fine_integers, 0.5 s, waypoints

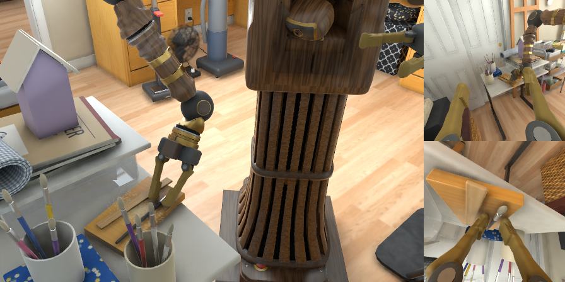R 467 -333 737, 60 -31 -74, 47 88 0, 21. L 376 86 1043, 41 -91 -7, -91 -41 8, 100. Camera 1108 -173 1348, -81 -7 -58, -8 100 0
46665,-33320,73673,5859,23428,-2224,2066,37615,8623,104276,15944,-9447,14123,10000

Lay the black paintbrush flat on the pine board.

45882,-32874,77929,5919,23387,-2337,4466,37614,8618,104278,15944,-9455,14137,10000
